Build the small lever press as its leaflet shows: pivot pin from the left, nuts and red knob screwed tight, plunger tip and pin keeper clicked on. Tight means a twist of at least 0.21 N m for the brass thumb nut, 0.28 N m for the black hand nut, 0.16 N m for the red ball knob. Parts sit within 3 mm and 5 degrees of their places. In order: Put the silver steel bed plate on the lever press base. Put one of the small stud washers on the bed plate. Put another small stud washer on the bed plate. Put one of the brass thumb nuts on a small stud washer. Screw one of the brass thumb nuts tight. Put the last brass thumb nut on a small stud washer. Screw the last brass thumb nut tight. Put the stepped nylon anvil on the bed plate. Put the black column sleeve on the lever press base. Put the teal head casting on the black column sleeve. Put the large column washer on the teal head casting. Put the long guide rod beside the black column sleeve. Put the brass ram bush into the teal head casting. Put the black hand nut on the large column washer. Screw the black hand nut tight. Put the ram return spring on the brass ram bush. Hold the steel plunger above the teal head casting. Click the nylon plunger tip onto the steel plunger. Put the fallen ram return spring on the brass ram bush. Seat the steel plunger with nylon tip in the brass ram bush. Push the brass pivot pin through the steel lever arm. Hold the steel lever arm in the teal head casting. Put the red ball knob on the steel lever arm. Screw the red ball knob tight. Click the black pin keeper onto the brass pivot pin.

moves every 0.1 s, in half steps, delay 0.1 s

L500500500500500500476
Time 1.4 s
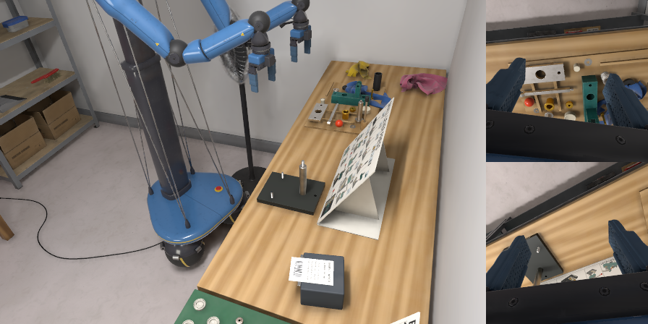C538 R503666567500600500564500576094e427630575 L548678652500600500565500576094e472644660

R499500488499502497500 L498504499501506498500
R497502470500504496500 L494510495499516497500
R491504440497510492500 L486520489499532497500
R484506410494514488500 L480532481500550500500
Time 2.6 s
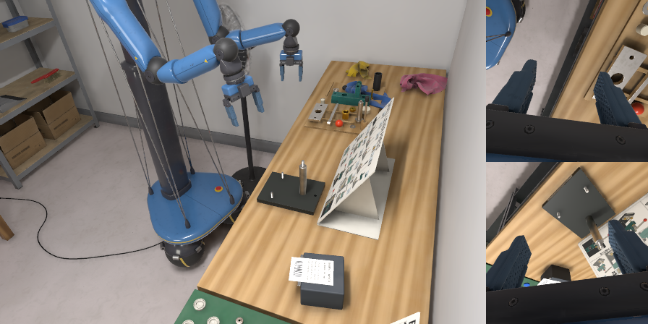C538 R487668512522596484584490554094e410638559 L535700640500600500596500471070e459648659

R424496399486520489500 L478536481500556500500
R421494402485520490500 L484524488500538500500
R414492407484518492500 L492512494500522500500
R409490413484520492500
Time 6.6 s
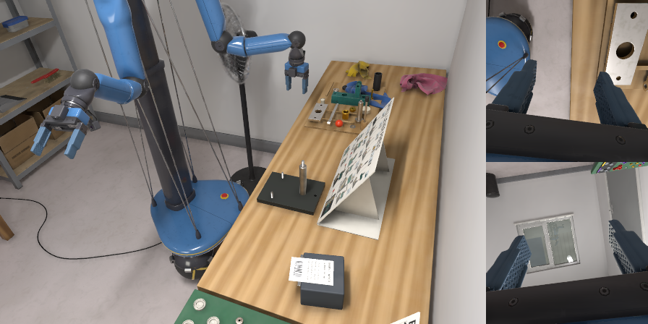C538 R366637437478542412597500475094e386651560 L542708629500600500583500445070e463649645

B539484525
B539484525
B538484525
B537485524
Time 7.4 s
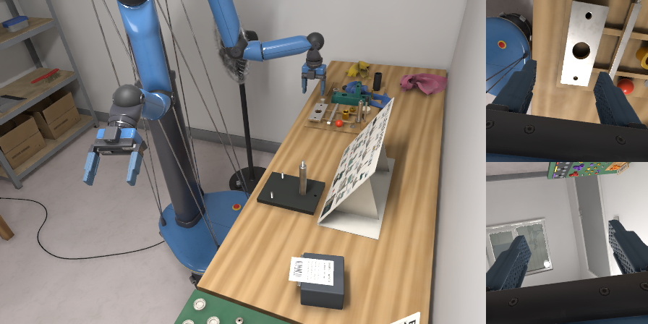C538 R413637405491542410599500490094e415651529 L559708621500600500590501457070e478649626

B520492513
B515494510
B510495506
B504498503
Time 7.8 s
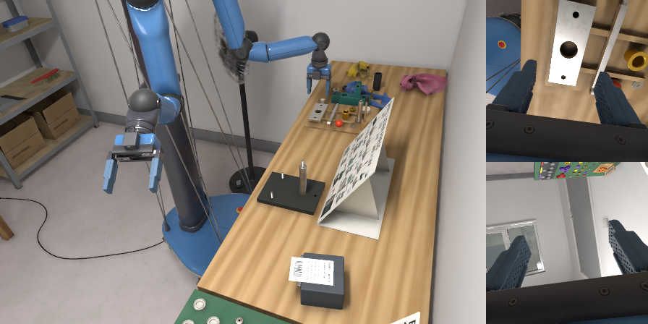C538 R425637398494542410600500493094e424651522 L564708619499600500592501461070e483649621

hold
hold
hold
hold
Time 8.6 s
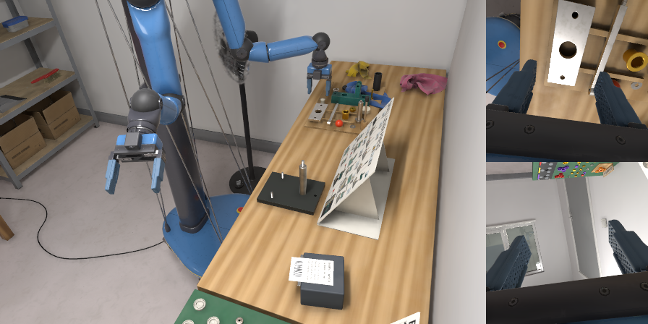C538 R426637398494542410600500494094e425651521 L564708619500600500592500461070e484649620

hold
R499506502e500506500 L500506500e500506500
R500522500e500522500 L500522500e500522500
R501538498e500536500 L500536500e500536500
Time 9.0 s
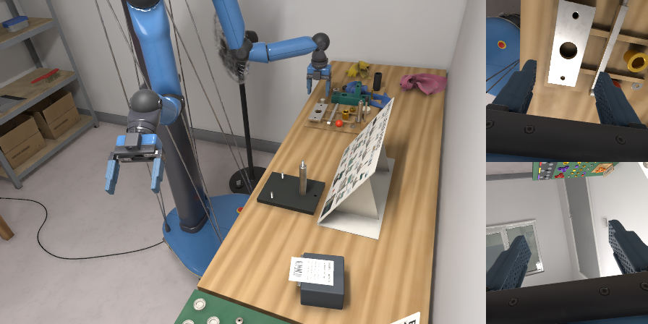C538 R426638398494542410600500494094e425651521 L564709620500600500592500461070e484650620

R501544498e499542502 L500544500e500542500
R500544500e499542502 L500544500e500542500
R499536502e501542498 L500538500e500542500
R499522502e500530496 L500522500e500530500
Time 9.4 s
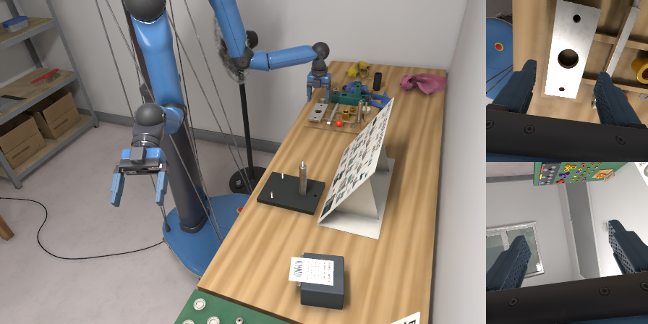C538 R426648398494542410600500494094e425660522 L564719620500600500592500461070e484658620

R500506500
hold
hold
hold
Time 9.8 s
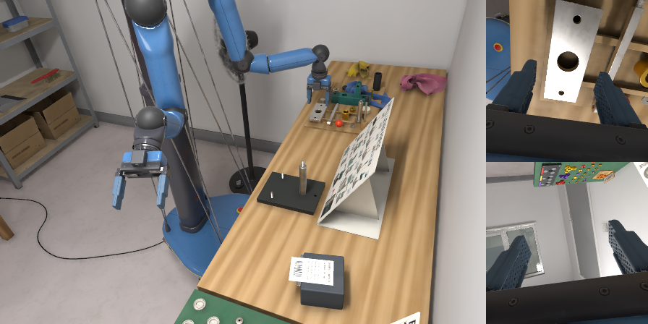C538 R426650398494542410600500494094e425664521 L564720620500600500592500461070e484662620

hold
L500514500
L502530501
L501542503500502500500
L501546503
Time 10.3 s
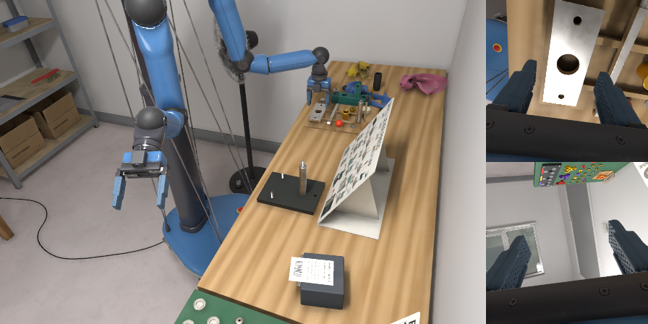C538 R426650398494542410600500494094e425664521 L564724620500600500592501461070e484662620

L500536500
L500522500
L500510500
hold
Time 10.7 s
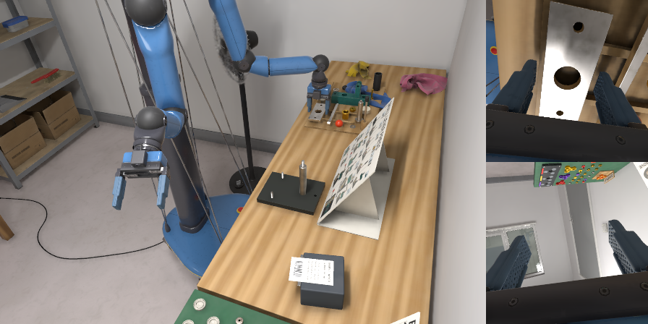C538 R426650398494542410600500494094e425664521 L564732620500600500592500460070e485662620

hold
L500500500500500500460
L500500500500500500460
L500500500500500500460
hold
L500500500500500500460
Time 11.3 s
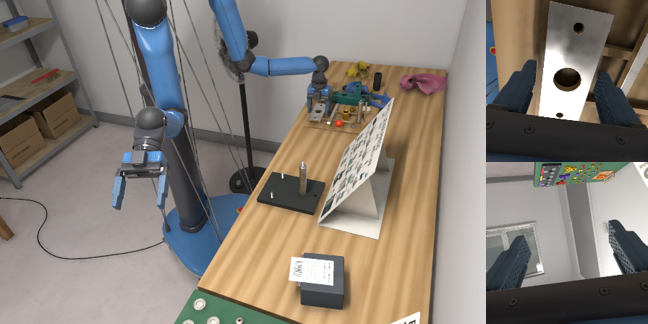C538 R426650398494542410600500494094e425664521 L564732620500600500592500460069e485662620

L500500500500500500460
L500500500500500500490
L500500500500500500490
L500500500500500500490
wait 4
L500486500
L497472496
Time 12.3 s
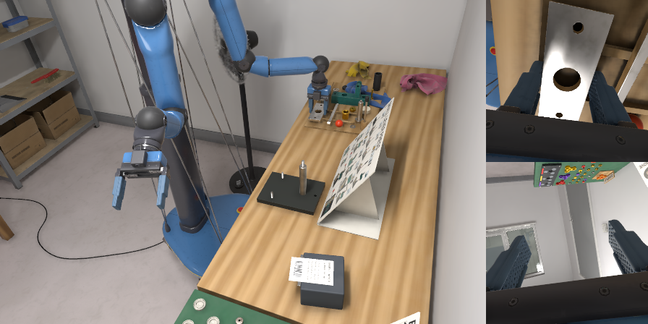C538 R426650398494542410600500494094e425664521 L564732620500600500592500460056e485662620

L492458480
L481452457
L466462428
L455480405
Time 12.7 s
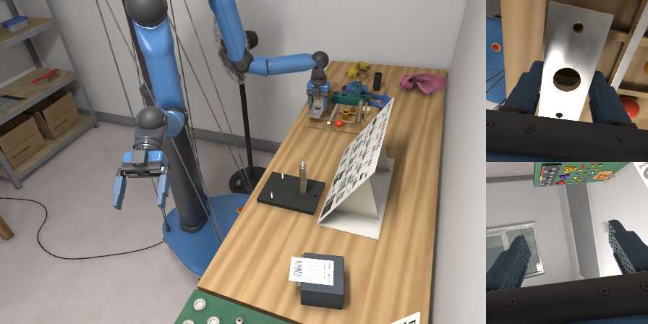C538 R426650398494542410600500494094e425664521 L562725615500600500592501460056e482662619

L449490393
L448492388498500499500
L447492385
L446494387
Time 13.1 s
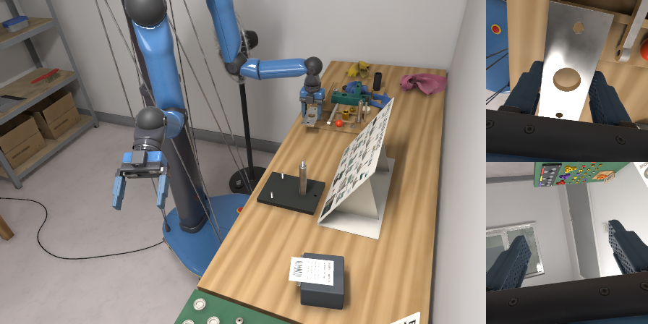C538 R426650398494542410600500493094e425664521 L552722592500600501592500460056e476663618

L446492387
L447492385498502499500
L447492385
L447494385
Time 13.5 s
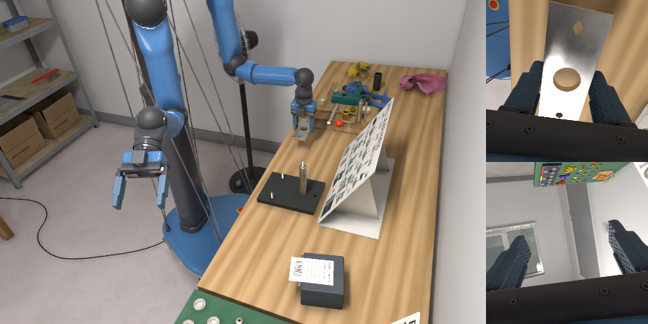C538 R426650398494542410600500493094e425664521 L540721567501600501592500460056e475663615

L448494386499500502500
L447494385
L447494385
L447496385497502501500
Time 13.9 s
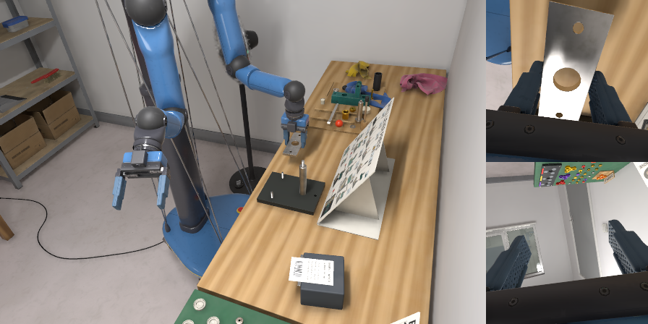C538 R426650398494542410600500493094e425664521 L528721542500600501591500460056e480661605

L447496385
L447496385
L449498389
L455502400
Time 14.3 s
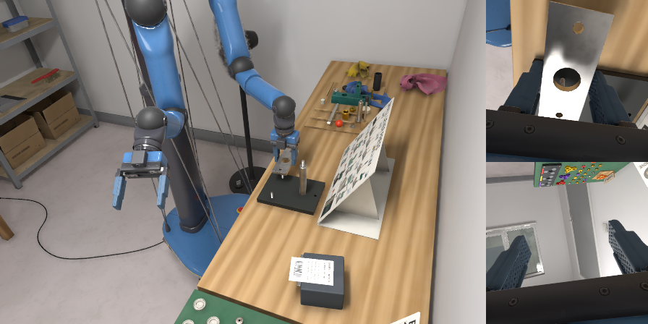C538 R426650398494542410600500493094e425664521 L517721517500600501591501459056e483657589

L467504426
L478502454
L489498477
hold
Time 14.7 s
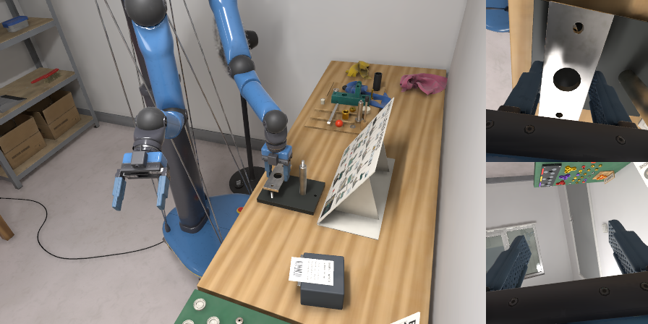C538 R426650398494542410600500494094e425664521 L509723500500600500591501459056e484650574

hold
hold
L500502500
L500508500
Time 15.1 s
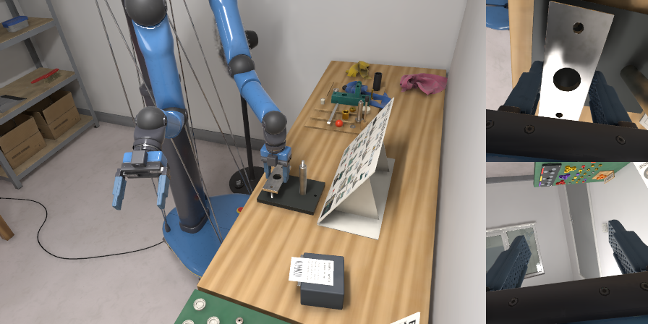C538 R426650398494542410600500494094e425664521 L509723499499600500591500459056e484649574

L499512502
L499512502
L499510502
L500508500
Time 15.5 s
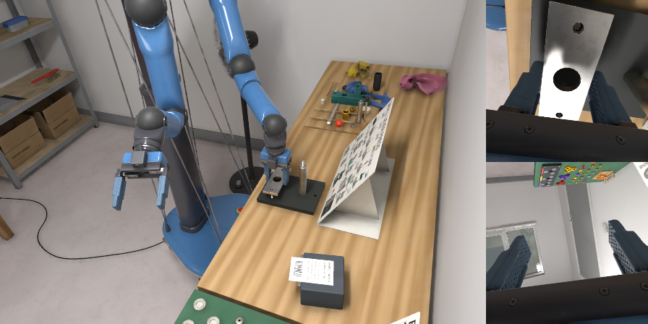C538 R426650398494542410600500494094e425664521 L509726500499600500591501459056e484649573

L500512500
L500514500
L500514500
L500512500
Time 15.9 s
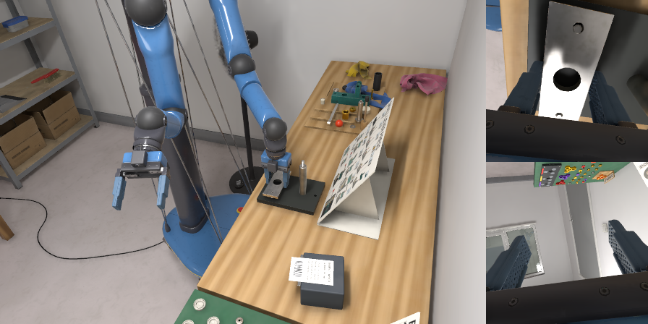C538 R426650398494542410600500494094e425664521 L509730500499600500591501459056e484648572

L500508500
L499506502
hold
hold
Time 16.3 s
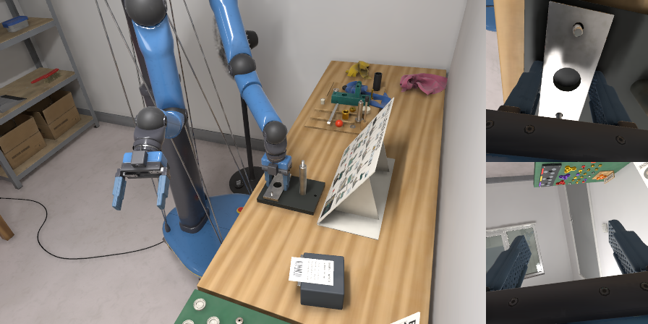C538 R426650398494542410600500494094e425664521 L509733500499600500591500459056e485647571

L500500500500500500510
hold
hold
L500500500501500498500
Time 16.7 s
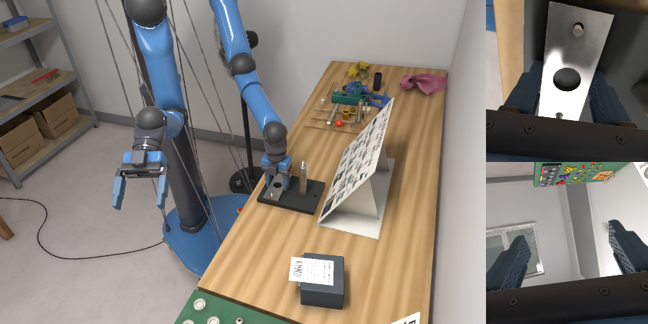C538 R426650398494542410600500494094e425663521 L509733500499600500591501459056e485647570

hold
hold
L499498502
L499486502
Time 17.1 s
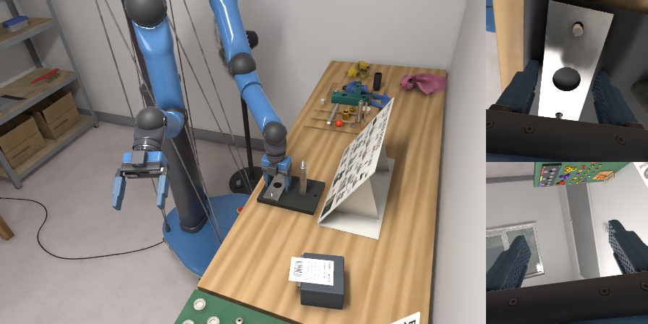C538 R426650398494542410600500494094e425664521 L509733499500600501591500459066e485647570

L500474504
L506464519500498500500
L516460536500496500500
L529468565500494500500
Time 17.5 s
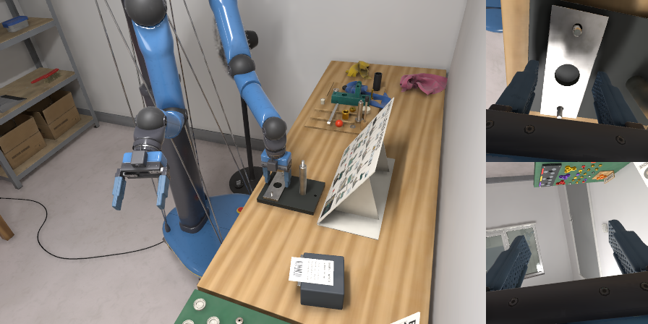C538 R426650398494542410600500494094e425664521 L510728501500600500591500459066e484649574

L540482591502492501500
L546492607502490501500
L549496610500488500500
L550496613500488500500
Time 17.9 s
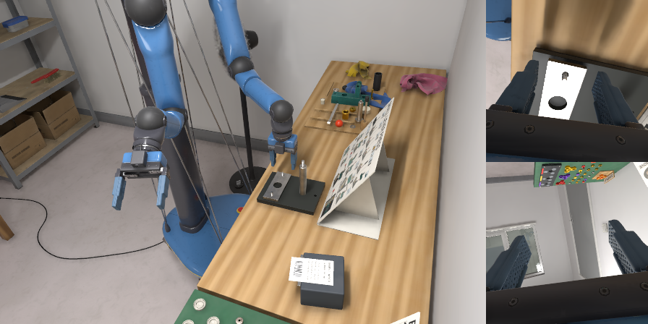C538 R426650398494542410600500494094e425664521 L517723519500600500594500465066e482657590

L550496613502488501500
L548498612503488499500
L548498612501488498500
L549498615500490500500
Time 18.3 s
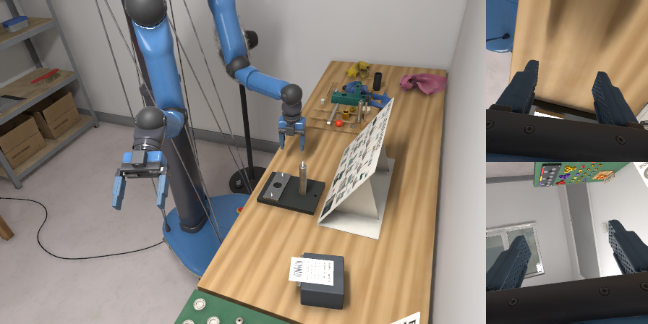C538 R426650398494542410600500494094e425664521 L528722544500600500596500473066e479662607

L549498615502490501500
L550498613503488499500
L550496613501488498500
L550496613501488498500
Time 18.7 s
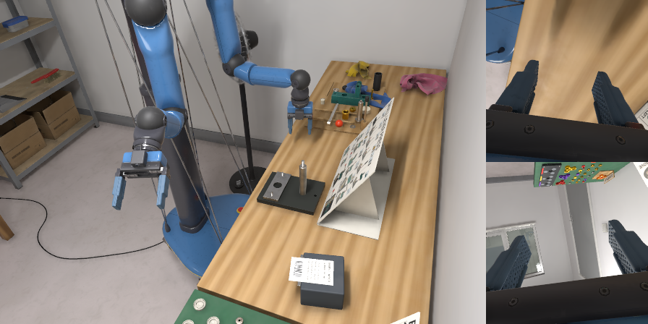C538 R426650398494542410600500494094e425664521 L538721569499600500598500482066e474663616

L548498612503488499500
L548498612502490501500
L550498613502490501500
L552500614503488499500
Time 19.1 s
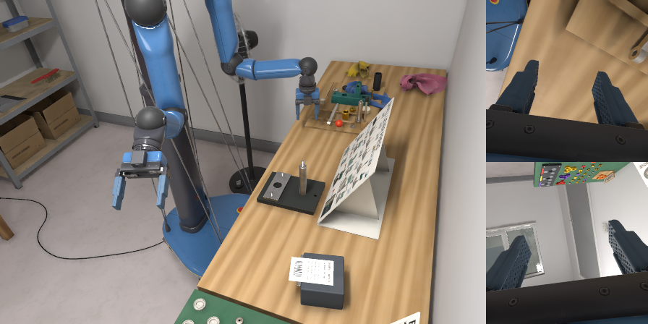C538 R426650398494542410600500494094e425664521 L549720594500600500600500490066e473663619

L550500613501488498500
L550502613501488498500
L550502613502488501500
L549504615502490501500
